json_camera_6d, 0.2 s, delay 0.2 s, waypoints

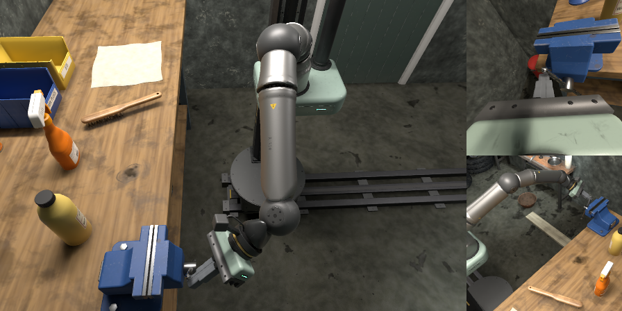R -79 256 622, -75 64 19, -34 -61 72, 0. Camera 1642, 1 -61 -79
{"arm": {"position": [-0.079, 0.256, 0.622], "rotation": [-0.572, -0.472, -0.671, -0.342, -0.606, 0.718], "gripper": 0.000}}

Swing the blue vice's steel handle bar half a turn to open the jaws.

{"arm": {"position": [-0.088, 0.212, 0.631], "rotation": [-0.561, -0.485, -0.671, -0.340, -0.605, 0.720], "gripper": 0.000}}
